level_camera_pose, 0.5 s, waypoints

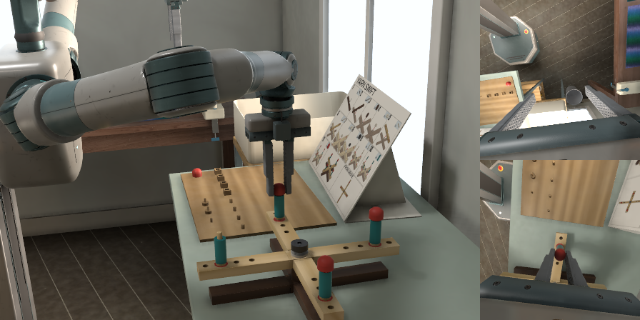R 62 522 1237, 0 100 0, 98 0 19, 27. L -220 328 2029, 0 100 0, -19 0 98, 128. Base. Camera 673, -1 34 94, 100 4 0
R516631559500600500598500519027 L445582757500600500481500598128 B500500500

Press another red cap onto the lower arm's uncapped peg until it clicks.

R516630559500600500598500519016
